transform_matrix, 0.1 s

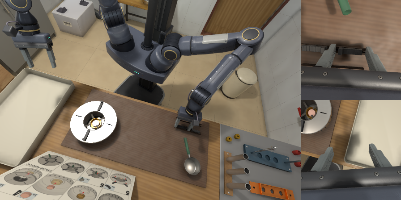R 540 -176 254, 33 26 -91, 61 -79 0, 75. L 333 469 41, 29 10 -95, 31 -95 0, 62. Base. Camera 687 372 759, -47 -16 -87, -53 84 13
right matrix: 0.718 0.611 0.334 0.540 0.553 -0.792 0.260 -0.176 0.424 -0.002 -0.906 0.254; gripper: 0.075
left matrix: 0.905 0.308 0.293 0.333 0.293 -0.951 0.095 0.469 0.308 -0.001 -0.951 0.041; gripper: 0.062
base: 0.000 0.000 0.000

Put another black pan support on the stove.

right matrix: 0.718 0.611 0.334 0.540 0.552 -0.792 0.261 -0.176 0.424 -0.002 -0.906 0.254
left matrix: 0.906 0.304 0.293 0.333 0.290 -0.953 0.094 0.469 0.307 0.000 -0.952 0.042; gripper: 0.022
